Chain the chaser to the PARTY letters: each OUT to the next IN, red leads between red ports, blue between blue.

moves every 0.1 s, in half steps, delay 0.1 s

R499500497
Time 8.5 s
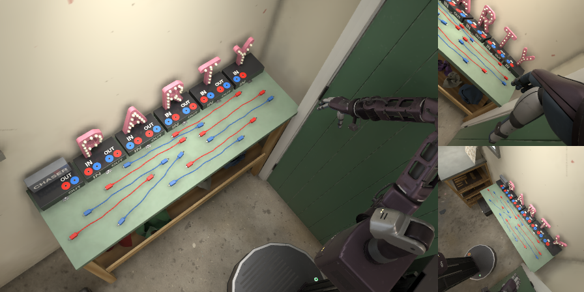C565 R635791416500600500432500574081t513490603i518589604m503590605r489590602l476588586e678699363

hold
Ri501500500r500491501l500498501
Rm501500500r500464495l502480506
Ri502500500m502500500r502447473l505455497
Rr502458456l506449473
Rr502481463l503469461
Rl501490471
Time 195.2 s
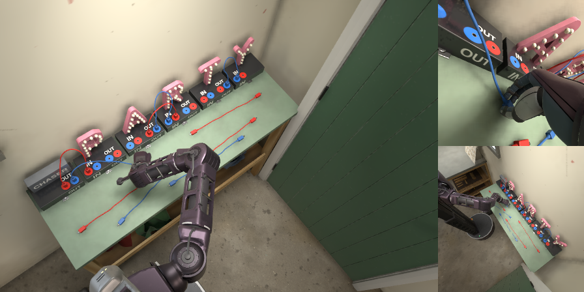C565 R464855388508599509483493598010t513528605i520550605m505551606r492533556l482533550e518770359

Ri500494500m500501500
Rt500503499i500499499m500498499
Rt501512497i499497498m500495498r500500499l500500499
Rt502519494i498495497m500492497r500500497l501500498
Rt502521492i498492497m499491496
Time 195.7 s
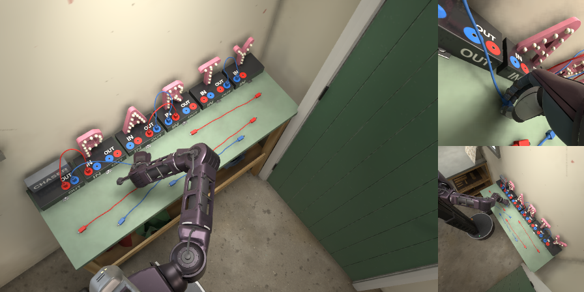C565 R464855388508599509483493598008t513529604i520548605m506550605r492533555l482533549e518770359

Rt502517494r500500497l501500498
Rt501513496i499493498m499493497l501500498
Rr500500498l500500498
Rr500500498l500500498
Rt501514495r500500498l500500498
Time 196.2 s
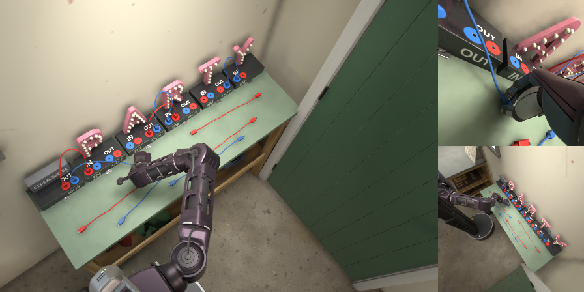C565 R464855388508599509483493598008t513529605i520548605m505550605r492533551l482533546e518770359

hold
Rr500501498l500501498
R499490496501502503500
R496472492501504509500
R492458487505506518500
R487456481506510527500r499501499l500501499
R485464476510514535500
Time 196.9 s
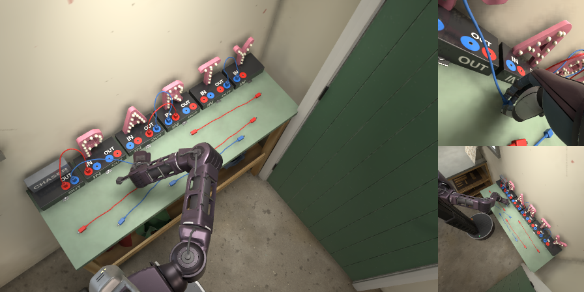C565 R463849386500599510486490599008t513529604i520548605m505550605r492534548l482534544e523769359

R483472475511514537500
R483480475513514538500t501515495r500501499
R481484475513512538500t501514495
R480488472515512539500r500501499
R479490474517510537500
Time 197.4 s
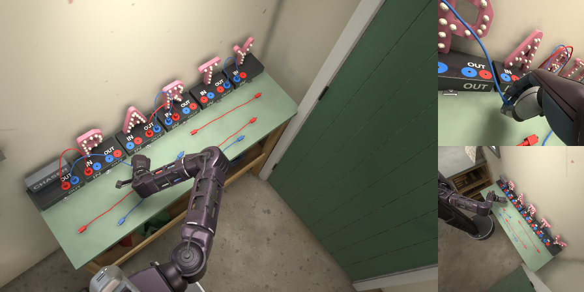C565 R458843381471593521503479598008t513529604i520548606m505550605r492536547l482535543e527774357

R481492475517510533500
R482494479514508528500e499536489
R483496482511506523500e513552479
R483498482510504520500e535584459
R483496480511506523500e544614437
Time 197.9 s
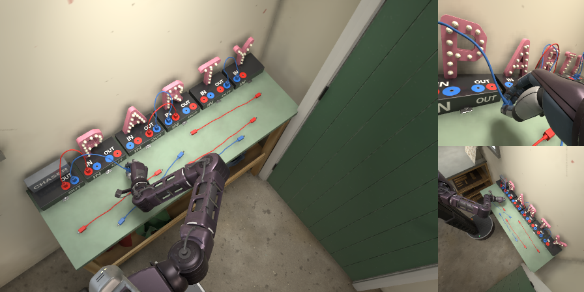C565 R453841377452581534516470594008t513529604i520548606m505550605r491536547l482535543e529786353

R483492480516510528500t502516494i498492497m500492497e536622423
R478492478518514533500t502519493i498491496m500491496e514616418
R470492477518516535500m500490496e493604420
R461492477516520535500e473600415
R458490480512524533500e457594414
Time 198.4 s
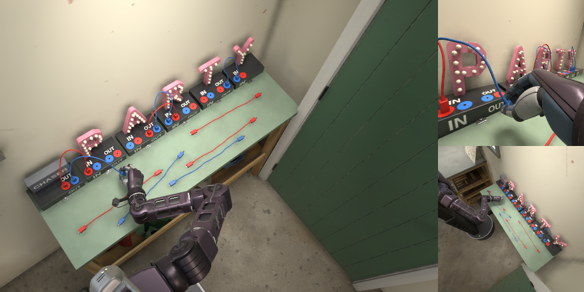C565 R447839372438562549533465587007t513529604i520547605m505550605r491536547l482535543e531813334

R459492484506526532500e442584414
R459492491499528529500e429572414
R456494498495532528500e416560417
R451494507493532527500e401548423
R446500522498530527500e394530438
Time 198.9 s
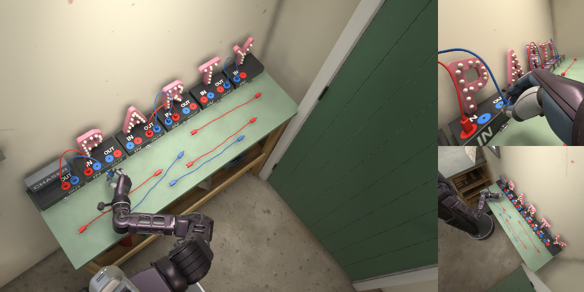C565 R437837371439546565561475575007t513529604i520547605m505550605r491536547l482535543e513830314

R442506536501528523500t502518493i498492497m499491496e390516451
R446510543505522518500t502519493i498491497e399502467
R455510542506514513500e422492487
R471506530506508508500
hold
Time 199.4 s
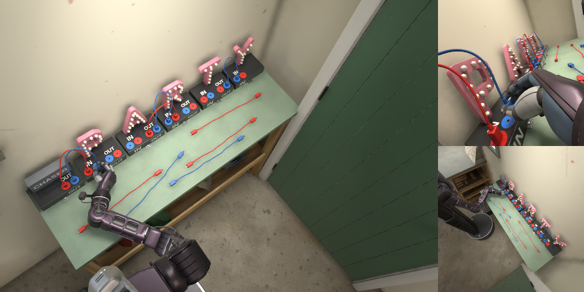C565 R425838380445535576577485562007t513529604i520548605m505550605r491536547l482535543e492831307

R497498503t502517494i498492497m500492496
Rt501514495i498493497m500493497
hold
hold
R496504499498500499500
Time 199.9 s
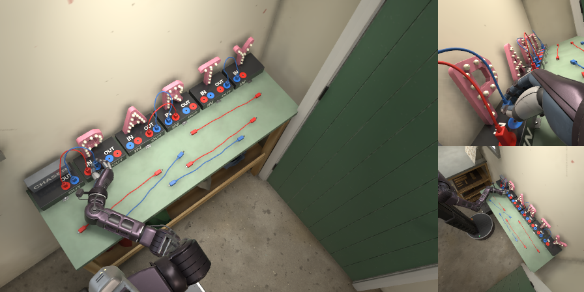C565 R424838382446534577578486561007t513529605i520548605m505550605r491536547l482535543e491830307

R496510499496500501500
R496512499
R499510497
R499510497
R499512497500498500500
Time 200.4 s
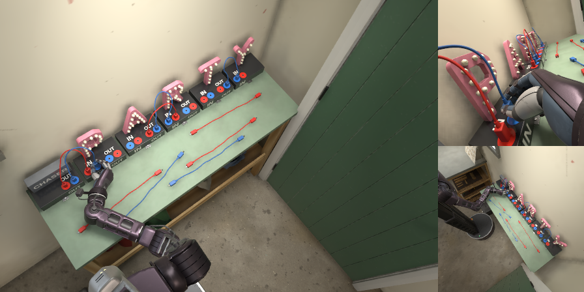C565 R424841382445535576578487562007t513529605i520548605m505550605r491536547l482535543e491830307

R498516499498492499500
R498520499498486499500t501515495
R501524498498484499500t501517494i499492497m500491496
R501528498498484499500t501518493i498490497m500490496
R498520499501488498500t501519492i498490496
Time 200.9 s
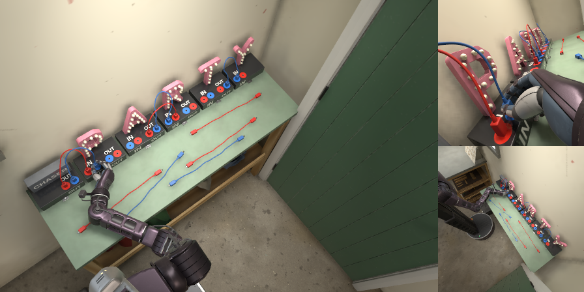C565 R424843381439535571572487568007t514530604i521549605m506551605r491536547l482535543e495831308

R496518499499494497500t500518493i497488496
Ri497489496m499489495
R496516499
hold
R498512499t500509497i498494498m499494498
R498504499500500500500t499500500i500499500m499500500
R498500499t500498500i500502500m500502500
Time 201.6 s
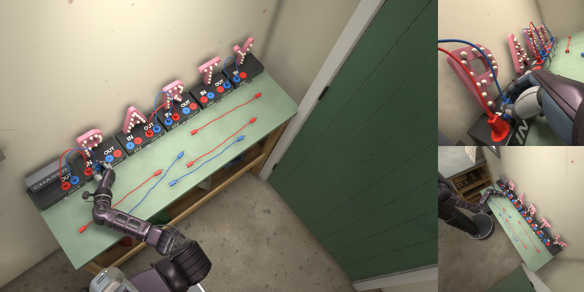C565 R424844381437534569570487570008t516530604i521550606m507552606r491536547l482535543e496831308

R498498499t500496500i500504500m500504500
R508494490498498499500t499493499i500508499m500506499r500500501l500500501
R522488471499494497500t498494500i499507499m499504499r500497503l501498502
R537480457496486494500i498504499m499501499r500498505l500499504e565510488
R546478450492478491500i499500500m499499500r500499503l500499503e587506493
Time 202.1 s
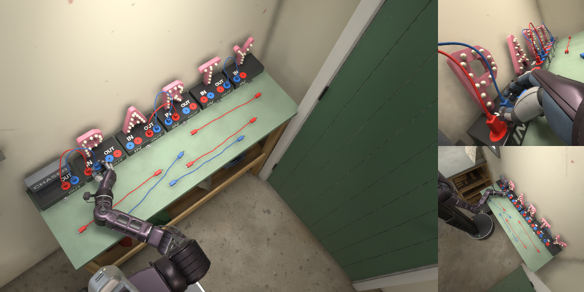C565 R427842378435536567568487572022t514523604i521558605m506558605r492534549l482534544e503833306

R543478451489470488500t499500500r500500502e594500503
R535484457488464486500t499500500i500498500r500500502l500500501
R526486466489464484500l500500501
R521490473490464484500r500500502l500500501
R519492475490464484500r500500502l501500501
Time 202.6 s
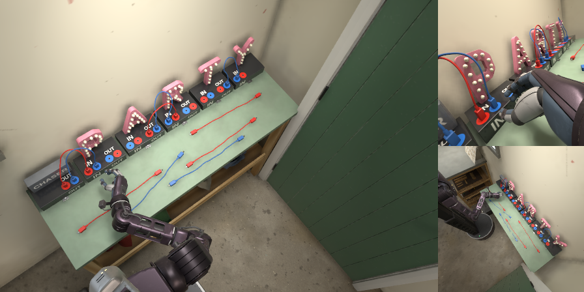C565 R436838367425549545545488588021t513522604i520556605m505557605r492534553l481533547e523830309

R516492476493464483500l501500501
R516492476494464481500r500500502l500500501
R516496478494464481500l500500501e555454552
R516496478495464482500l500500501e554448554
R516496476496462480500
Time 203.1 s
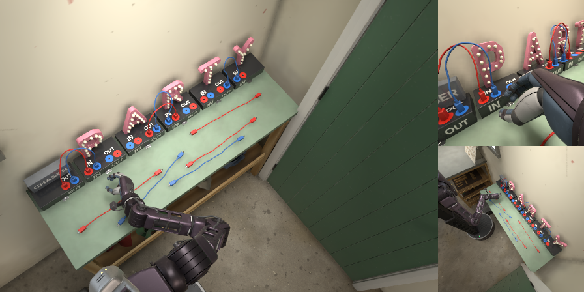C565 R440837361424562518515489598021t513522604i520556605m505556605r492534555l482533549e537821320

R517498474498464480500
R515498473498464480500l500500501
R515500473500464481500
R517500474502464480500
R519500473504464480500
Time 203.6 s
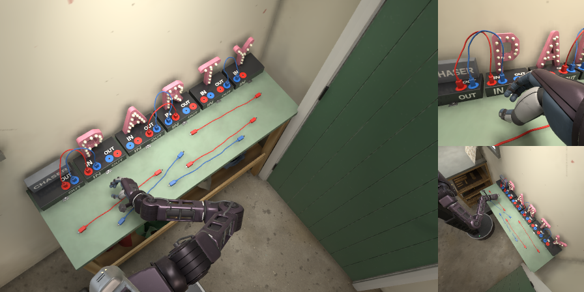C565 R444837354433574496483490598021t513522604i520556605m505556605r492534556l482533550e546808330

R518502472504464480500
R518504470504464482500
R518504470506464483500
R518504470508464484500
R518506470508464482500
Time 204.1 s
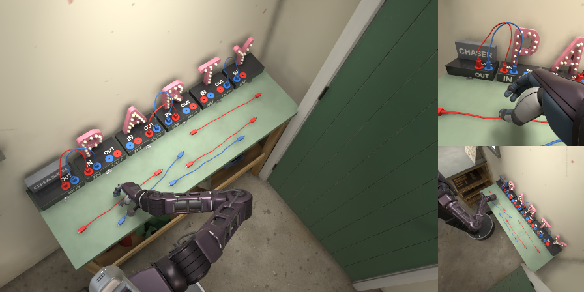C565 R450838347449584481453491588021t513522604i520556605m505556605r492534556l482533550e551797336

R516508470510464482500
R516510471510464482500
R513514473511464485500
R512522477511464485500
R508520482510470489500
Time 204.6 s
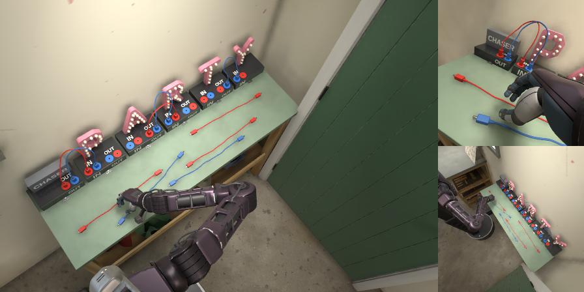C565 R455842340468592477428492569021t513522604i520556605m505556605r492534556l482533550e552791339

hold
hold
hold
R489522490
R481544481
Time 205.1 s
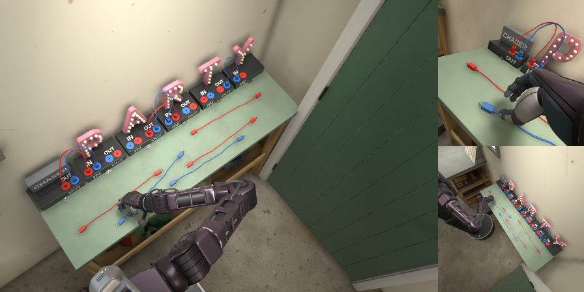C565 R456844338474594477421493561021t513522604i520556605m505556605r492534556l482533550e551792339

R480554479e478540491
R484548484
R490538492
R495530496
R498516499
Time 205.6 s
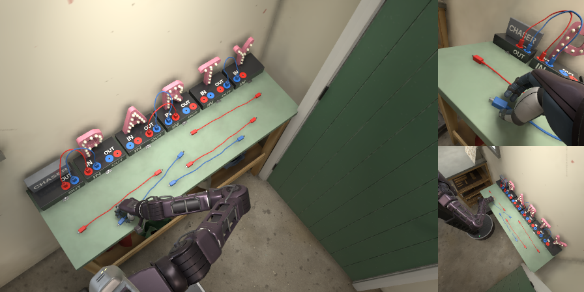C565 R452855335474594477421493561021t513522604i520556605m505556605r492534556l482533550e547800337

hold
hold
Rt500504500i500496500m500496500
hold
Ri500496500m500496500
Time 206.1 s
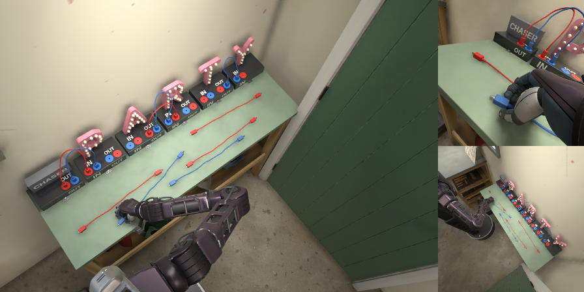C565 R452856335474594477421493561017t513525604i520553605m505555605r492534556l482533550e547800337

Rt499504500i500496500m500496500
Rt499504500i500496500m500496500
R501504496t499500500i500499500m500496500
Rt500499500i499501500m500496500
Rm500496501
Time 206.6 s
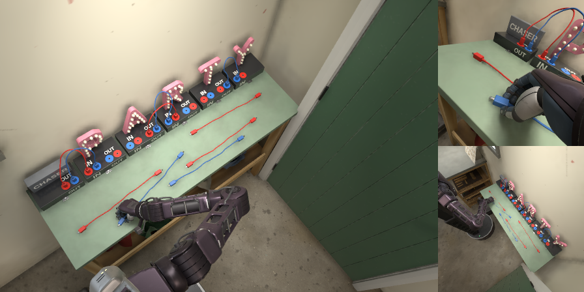C565 R452856335473594477421492561012t513527605i520552606m506551605r492534556l482533550e547800337

Rm500496500
Rm500495500
Rm500494500
hold
Rm499494500
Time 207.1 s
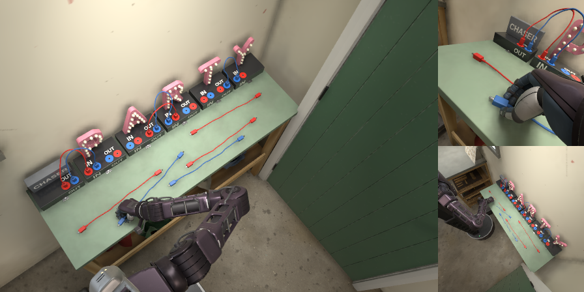C565 R452856335473594477421492561012t513525605i520552606m506547606r492534556l482533550e547800337

Rt500508498i500496499m499497498r500500499l501500499
Rt501516495i499493497m499494496r500500498l501500498
Rt502520493i499491497m499491495r500500497
Rm499490495l500500498
Rr500500498l500500498
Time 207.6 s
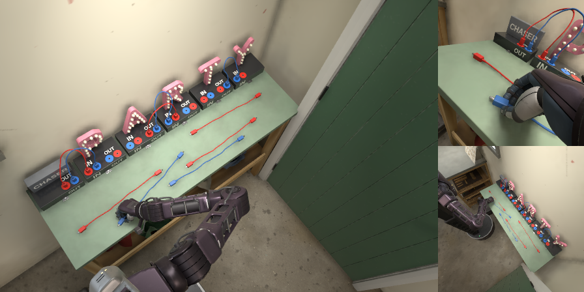C565 R452856335473594477421492561008t513528604i520550605m506547605r492534553l482533548e547800337

Rt502517494r500500498
Rr500500498l501500498
hold
Rr500500498l500500498
R501502498
R499488502503498497500
R495470509506494494500r500501498l500501499
R489454520516486489500t502514495i499493497m499491495
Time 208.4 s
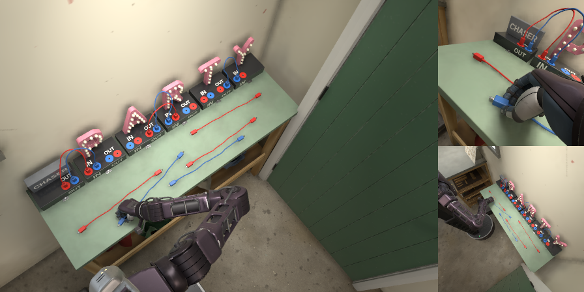C565 R452854335475594478420493560008t513528604i520550605m506547605r492533549l482533544e547799338

R485454527524480485500t501512496i499495498m499492496l500501499
R484460530528474484500r500501499l500501499
R483470532528474484500t501513496m500493497
R483476532530474487500
R483480532531474489500
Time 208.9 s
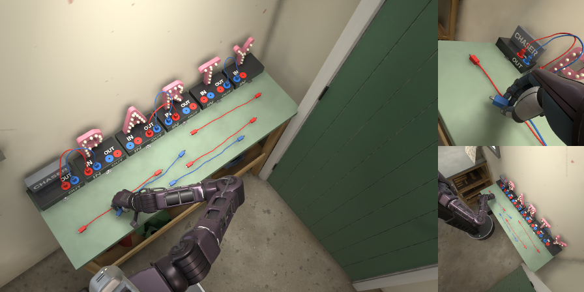C565 R449845343489599495410492543008t513528604i520550605m506547605r492535548l482535543e541794345

R484482530533474490500i499494498m499493497r499501499
R485484533533476490500
R486488531534476492500
R487488532533474494500
R488488530533474496500
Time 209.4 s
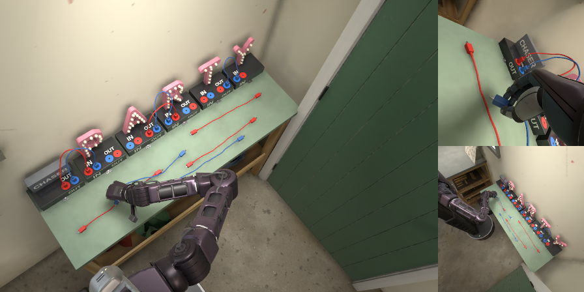C565 R446842352495598521402491520008t513528604i520550605m506546605r491536547l482535543e536791348

R490488530534474499500
R492490531534476500500
R492490531534474500500
R494492530533476502500
R496492532534476505500
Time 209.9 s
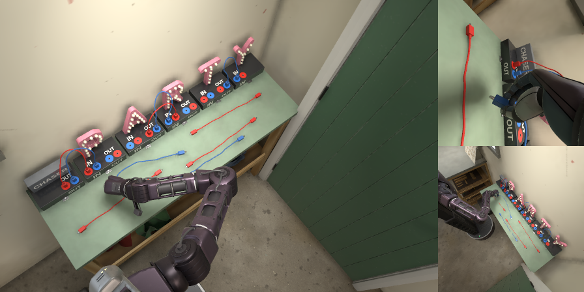C565 R443839361489588545401490496008t513528604i520550605m506546605r491536547l482535543e537789349

R498494531534476507500
R499494529534474507500
R503496530533474509500
R503498530532474511500
R501498534533476515500
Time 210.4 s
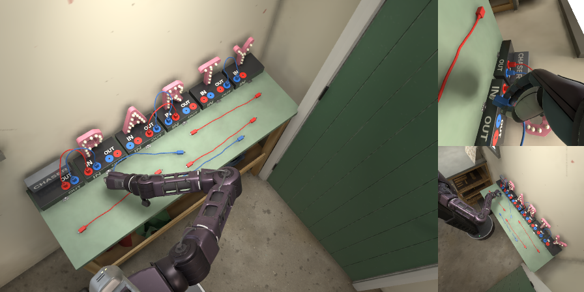C565 R443837369472572564405488472008t513528604i520550605m506546605r491536547l482535543e541788347

R501500536533476515500
R497502541530476516500
R489504545530474516500
R479508552528476518500
R471512556526478517500
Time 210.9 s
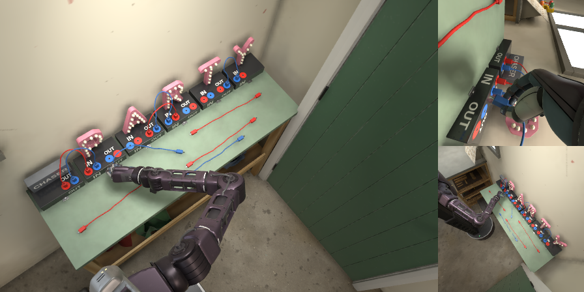C565 R441837380450548572415487449008t513528604i520550605m506546605r491536547l482535543e542795343

R469514551518484514500
R470512541513488511500
R480506523
hold
R498498499
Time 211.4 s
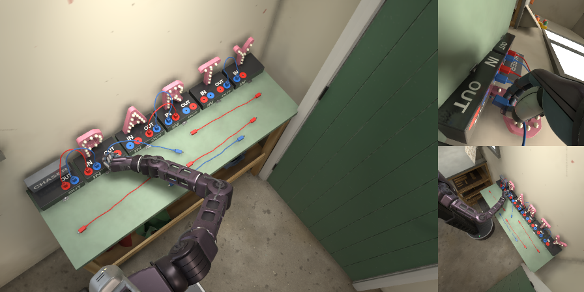C565 R435839390438534570423486438008t513528604i520550605m506546605r491536547l482535543e533803342

R499498497
hold
hold
hold
hold
